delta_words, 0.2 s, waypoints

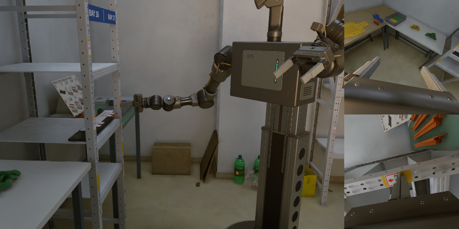R -308 410 1885, -100 5 8, 5 100 0, 0. L 356 116 919, -77 58 -28, -34 0 94, 110. Base. Camera 1380, 0 25 97, 100 0 0

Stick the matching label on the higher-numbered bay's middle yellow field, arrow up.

R left 3 down 1 tipaway 0 open 7 B500500500
